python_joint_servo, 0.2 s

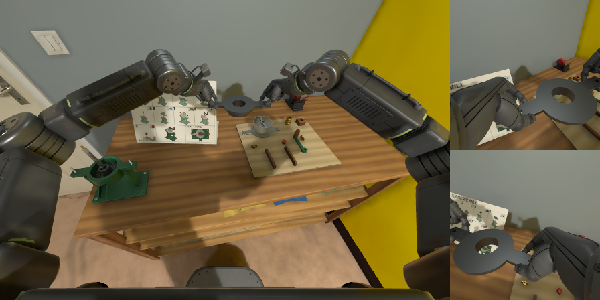R joints 80 48 -65 100 74 -62 61, 601 -127 304, -1 53 -85, 100 1 -1, 11, tips 12 24 104, 12 57 105, 5 38 53, -8 36 47, -19 35 42. L joints 86 36 -74 99 66 -62 77, 600 30 303, 0 -53 -85, -100 -1 0, 12, tips 12 -23 104, 12 -57 105, 6 -38 53, -8 -35 47, -18 -35 43. Torso joints 731. Base. Head 0 49. Camera 140 -2 598, 65 0 -76, 0 -100 0
right.servo_j([1.389, 0.842, -1.131, 1.743, 1.295, -1.084, 1.064])
right.gripper.move(0.011)
right.move_thumb(0.012, 0.024, 0.104)
right.move_index(0.012, 0.057, 0.105)
right.move_middle(0.005, 0.038, 0.053)
right.move_ring(-0.008, 0.036, 0.047)
right.move_little(-0.019, 0.035, 0.042)
left.servo_j([1.505, 0.636, -1.295, 1.729, 1.152, -1.080, 1.338])
left.gripper.move(0.012)
left.move_thumb(0.012, -0.023, 0.104)
left.move_index(0.012, -0.057, 0.105)
left.move_middle(0.006, -0.038, 0.053)
left.move_ring(-0.008, -0.035, 0.047)
left.move_little(-0.018, -0.035, 0.043)
torso.move(0.731)
base.move(0.000, 0.000, 0.000)
head.move(0.000, 0.850)

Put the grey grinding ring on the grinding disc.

right.servo_j([1.391, 0.843, -1.130, 1.747, 1.295, -1.087, 1.066])
right.gripper.move(0.000)
right.move_thumb(0.018, 0.061, 0.083)
right.move_index(0.022, 0.016, 0.080)
right.move_little(-0.018, 0.035, 0.042)
left.servo_j([1.504, 0.640, -1.293, 1.735, 1.151, -1.077, 1.339])
left.gripper.move(0.000)
left.move_thumb(0.018, -0.062, 0.082)
left.move_index(0.021, -0.016, 0.081)
left.move_ring(-0.008, -0.034, 0.048)
base.move(-0.013, 0.044, 0.019)
head.move(0.002, 0.850)
